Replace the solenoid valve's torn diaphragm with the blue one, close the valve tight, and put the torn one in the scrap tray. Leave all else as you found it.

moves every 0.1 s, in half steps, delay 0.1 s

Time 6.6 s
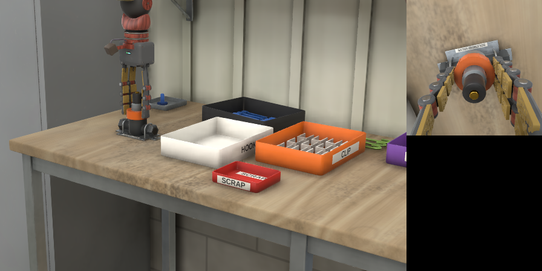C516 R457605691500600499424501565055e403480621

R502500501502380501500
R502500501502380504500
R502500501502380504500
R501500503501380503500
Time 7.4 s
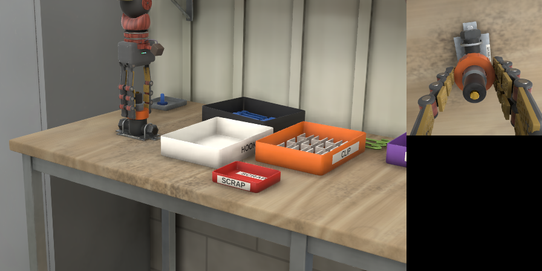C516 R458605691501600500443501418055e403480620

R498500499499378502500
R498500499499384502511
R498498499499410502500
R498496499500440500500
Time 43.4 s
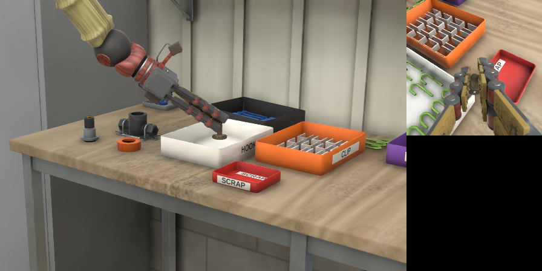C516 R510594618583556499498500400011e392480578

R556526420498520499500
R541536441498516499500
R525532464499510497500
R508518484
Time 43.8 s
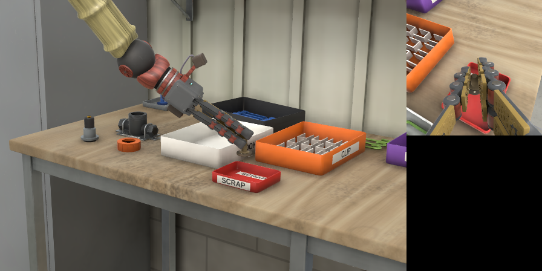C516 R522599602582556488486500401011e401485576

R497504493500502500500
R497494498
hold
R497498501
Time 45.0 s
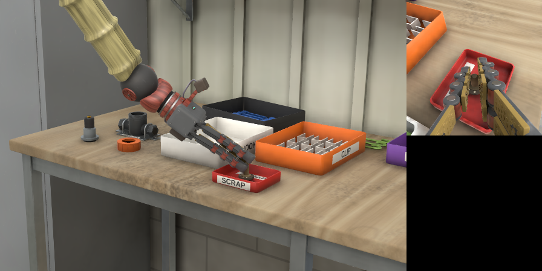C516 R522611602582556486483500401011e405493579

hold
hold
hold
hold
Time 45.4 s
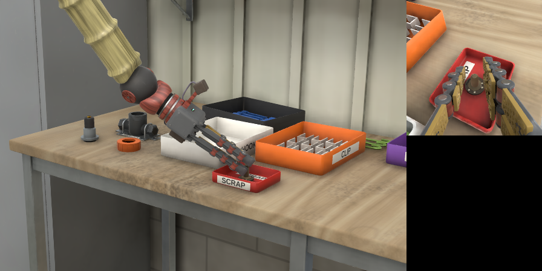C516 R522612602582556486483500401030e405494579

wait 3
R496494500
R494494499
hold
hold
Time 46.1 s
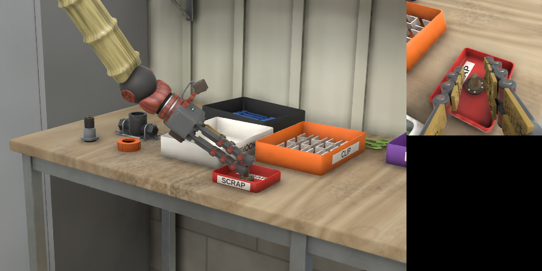C516 R522611602582556486483500401030e405493579

R498496499
R498492499
R496470500
R492446502500498500500
R485430517500496500500
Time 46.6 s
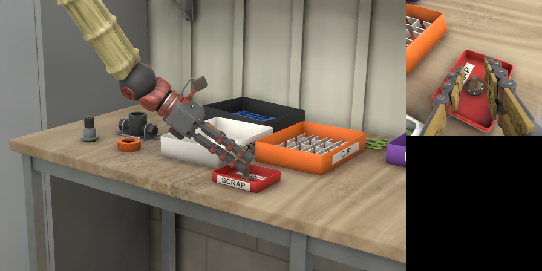C516 R522608602582555486483500401030e404492579

R481430535500494500536
R474450566499490502500
R467476592499484502500
R462494608499482502500
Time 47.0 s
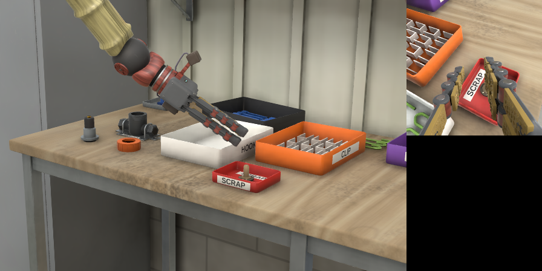C516 R517597611582556491489500401030e399483579

R462498613500480500500
R461496614502480501500
R460498611502480501500
R462496613502480501500
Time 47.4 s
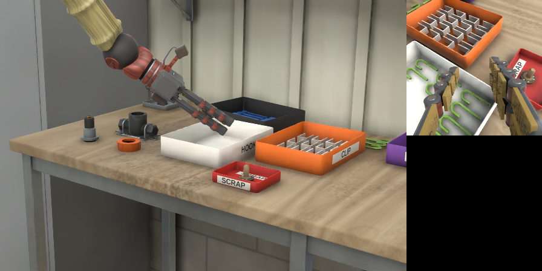C516 R510597634582557502502500400050e396483586

R461498614502478501500
R461498614502478501500
R459498613502478501500
R460498611499478502500
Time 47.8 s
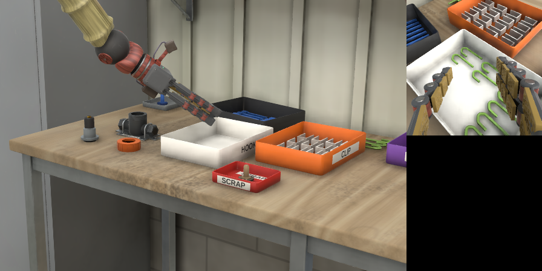C516 R502598658581557514517500401066e394485594

R459498613499478502500
R459498613502480501500
R459498613502480501500
R462496613502478501500
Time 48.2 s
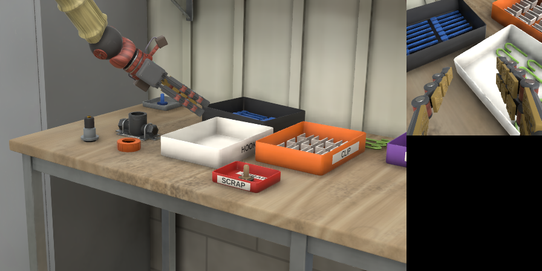C516 R495598681578558524530500405066e392487603

R462496613502478501500
R460498611500478500500
R460498611500480500500
R462498613501480503500
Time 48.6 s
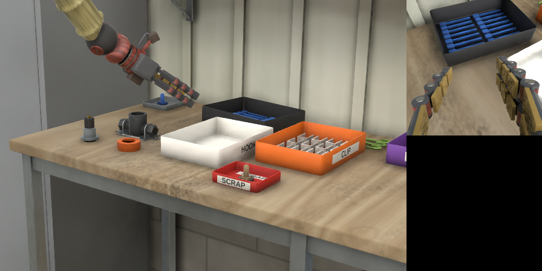C516 R487598705573558535544499410066e391490612

R462496613501478503500
R460498611502478501500
R461498610502478501500
R460498611502480501500
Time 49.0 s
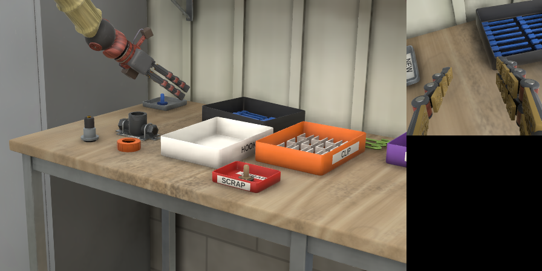C516 R479599728567559545556500417066e390494622

R463496611500480500500
R460502611500478500500
R461506610502478501500
R463514606502478501500
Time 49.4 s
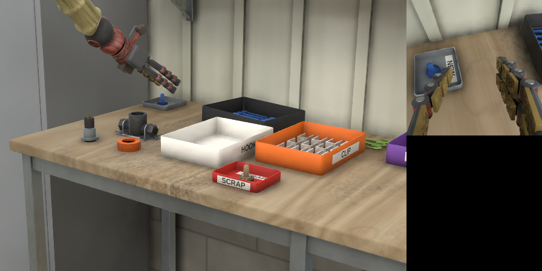C516 R471599752560560553567499426066e390500633

R466520598502480501500
R474522578500484500500
R478516555502488501500
R490506524
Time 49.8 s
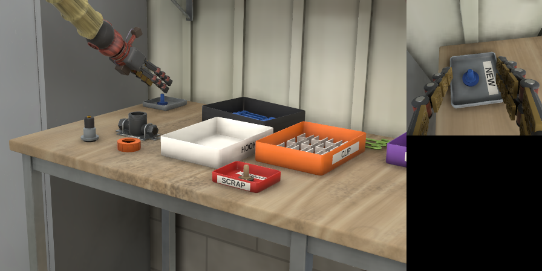C516 R464604771552561560576499434066e390510644

R498498503
hold
hold
hold
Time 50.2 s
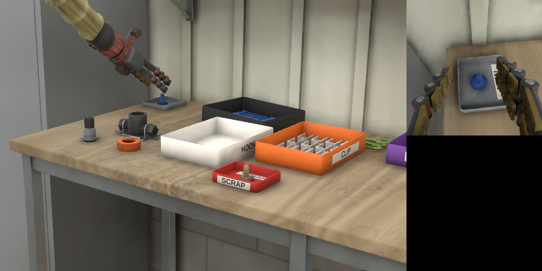C516 R463604774551560561577500436066e390513646

hold
R501498491
R502500489
hold
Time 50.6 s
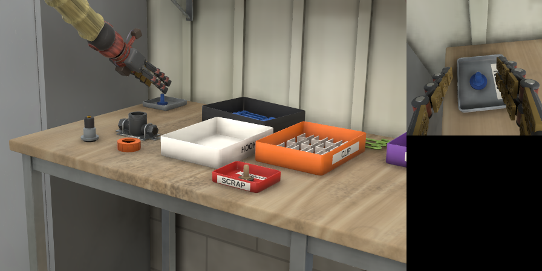C516 R464605774551560561577500436066e390513646

hold
hold
R507514497500500500463
R515528502
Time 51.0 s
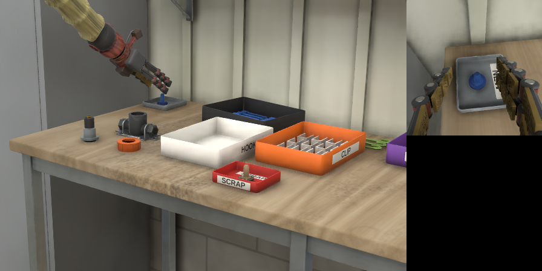C516 R464605773551560561577500436066e391513646

R520536505
R517524510
hold
R499498497
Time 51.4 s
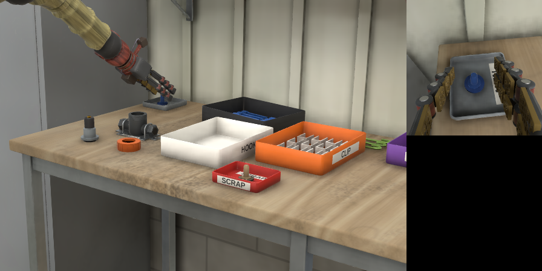C516 R468612776551561561577500436056e393521648

R497492493
R498496492500500500465
hold
hold
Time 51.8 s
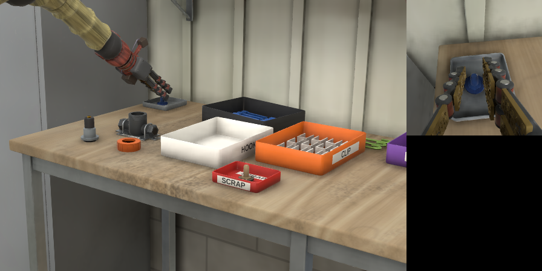C516 R468612776551561561577500436021e393522648

R497496493
hold
hold
R498496492501500498497
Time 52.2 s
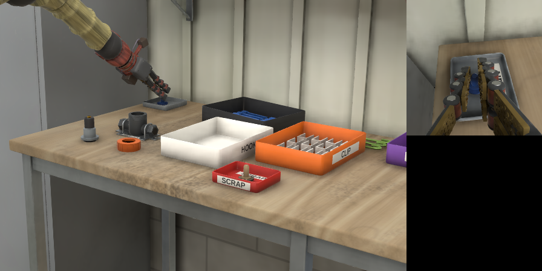C516 R468612776551561561577500436011e393522648

R498496492501500498497
hold
hold
hold
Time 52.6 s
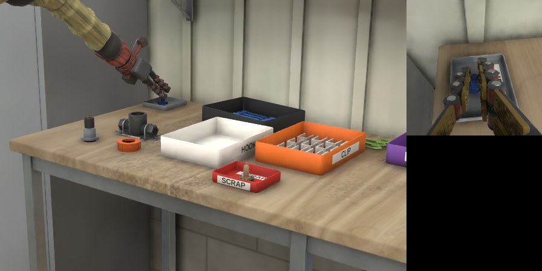C516 R468612776551560561577500436011e393522648

hold
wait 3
R497472493
R498444492
R496414479500502500500
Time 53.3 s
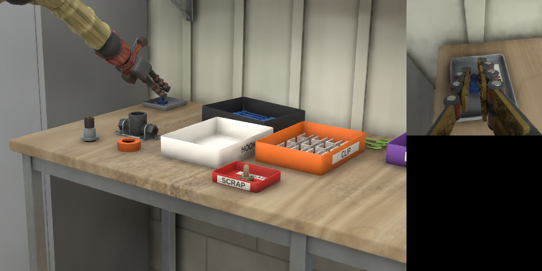C516 R468609776551560561577500436011e393521648

R493414458499504502500
R490430428499508502500
R485460402499512502500
R483482382497516501500
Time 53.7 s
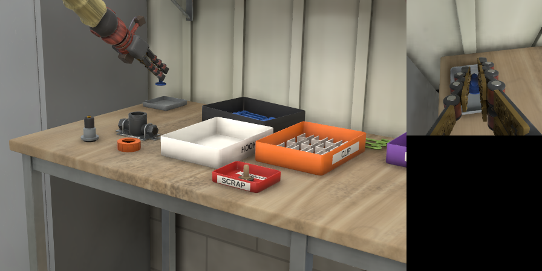C516 R467594767553561559574500433011e391504643

R484492377496516502500
R485496376496518502500
R485498376496518502500
R483498375496518502500e485450456
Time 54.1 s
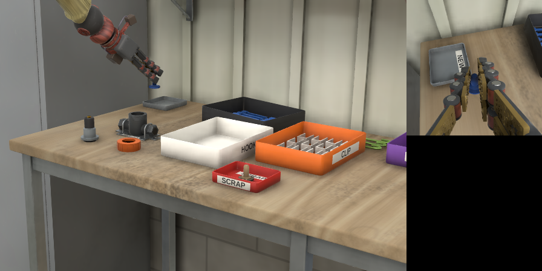C516 R463593744559562552567500425011e386490631

R485496376498518503500
R486496377498518503500
R486498377496516502500
R486496377496516502500
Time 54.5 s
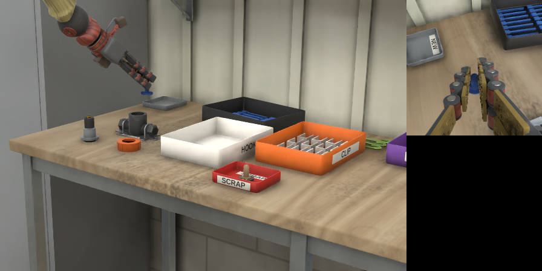C516 R460592719563564545558501418011e382479619

R485496378496518502500
R486498386496518502500
R488502401498514503500
R494516433499510502500
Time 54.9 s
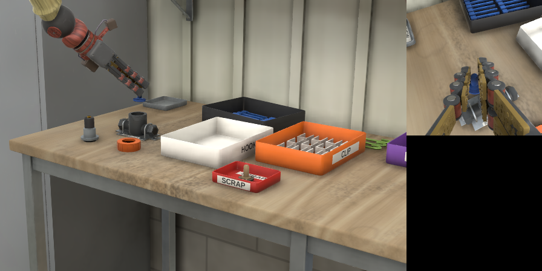C516 R456592696566565537549500413011e378471608

R498526461
R499524486
hold
R499496497498502499500
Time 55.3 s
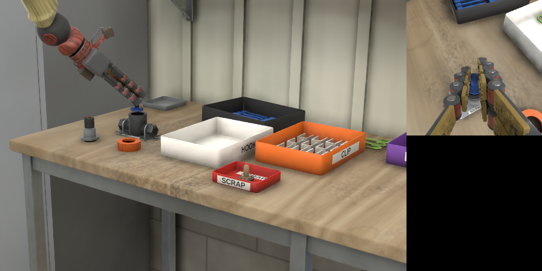C516 R456596690567566535546500411011e377472605

hold
hold
hold
hold
R501498498502500501500
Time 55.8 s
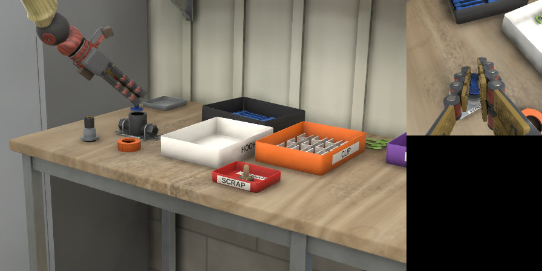C516 R456596690568566534545499411011e377471605

R500496500
hold
hold
hold
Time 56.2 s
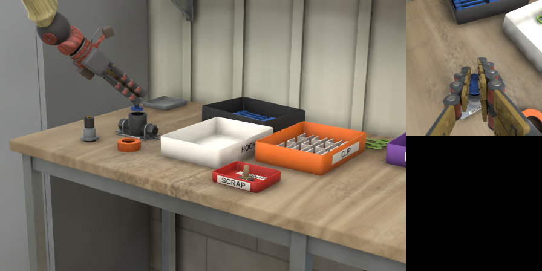C516 R456596690567566534545500411011e377471605

R501502498
R501508498
R502512497
R504510498
R503506499
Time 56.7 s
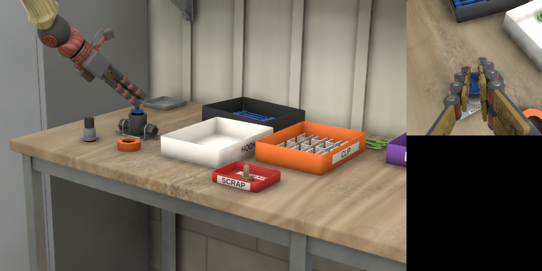C516 R456598690567566534545500411011e378473606

R501502498
hold
hold
hold
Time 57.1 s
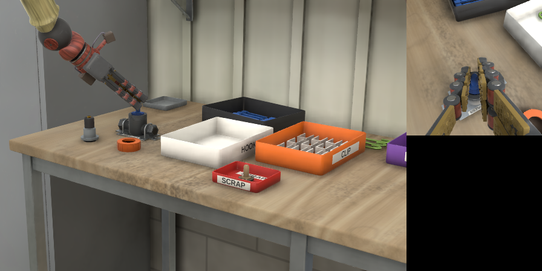C516 R456599690567566534545500411011e378474606

hold
R498506496502500492500
R494512494506500487519
R491512495506500490500
hold
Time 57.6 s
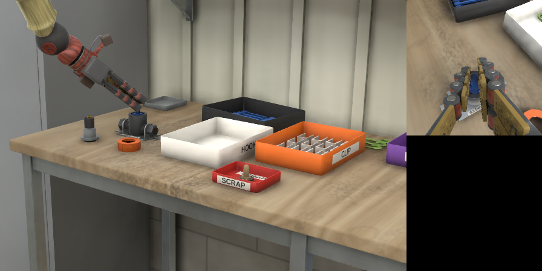C516 R456601690570562535545499411011e377476607

hold
hold
hold
hold
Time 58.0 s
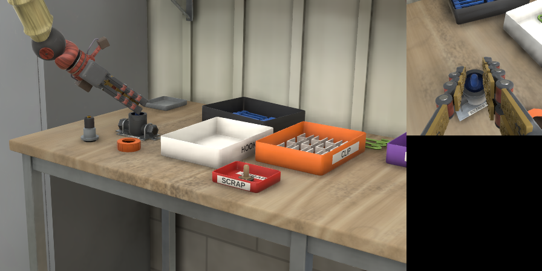C516 R455601690571560536545500411029e377478606

hold
R493476493
R481458489500498500530
R461456479
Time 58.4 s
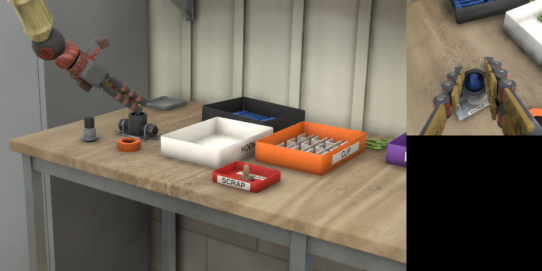C516 R455600690571560536545500411030e376477606

R442478469500496500500
R421496461501494498500
R404508453501490498500
R398516449501490498500
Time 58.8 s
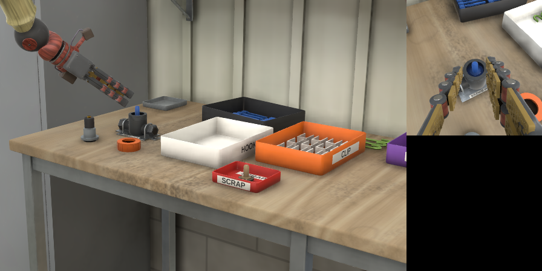C516 R444595684570560539548500412039e370471599

R401520451501490498500
R421522461501492498500
R446518474
R473510486500498500500
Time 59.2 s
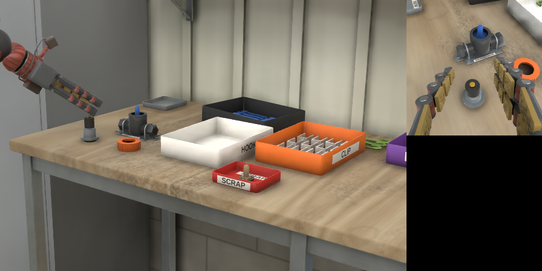C516 R424599675569558544554500416060e361470593

hold
hold
hold
hold
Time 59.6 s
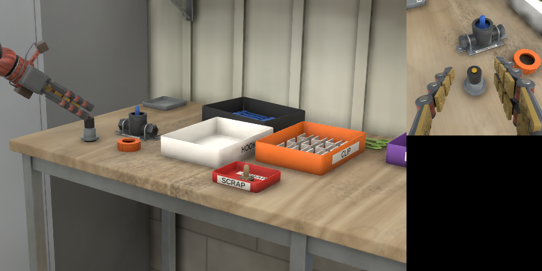C516 R421601674568558544555500416060e359470592

hold
R509514505500500500483
R519530511
R525538513
R523528512
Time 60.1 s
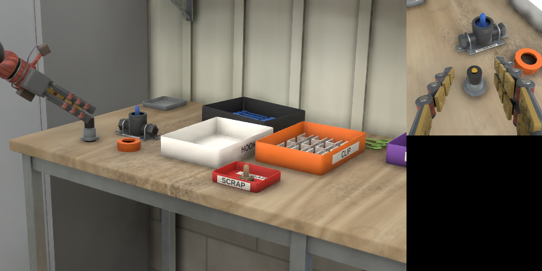C516 R422604675568558544554500416060e361473595

R513512506
hold
hold
R500498496500500500477
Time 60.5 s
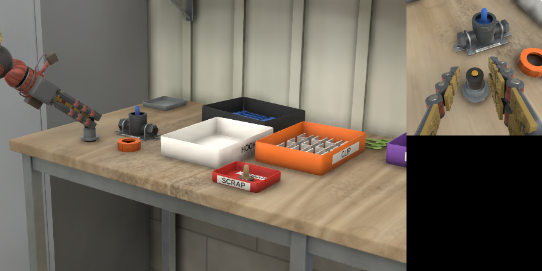C516 R425608677568558544554500416043e363476598

hold
R501498498
hold
hold
